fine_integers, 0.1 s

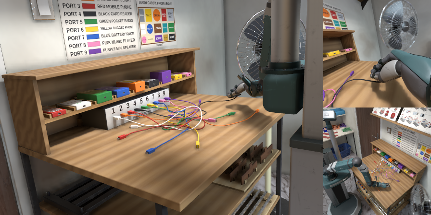R 450 531 837, 4 85 -52, 96 11 26, 0, tips 17 40 124, 23 50 125, 6 57 127. Base. Camera -672 2 1117, 75 61 -25, 62 -78 -8
45030,53052,83706,-14345,-18534,-10757,0,1729,3982,12443,2307,5023,12496,595,5675,12660,0,0,0

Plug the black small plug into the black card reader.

49447,51156,82603,-15046,-18176,-11072,0,1532,4731,12199,2258,4836,12426,573,5049,12367,1,0,0
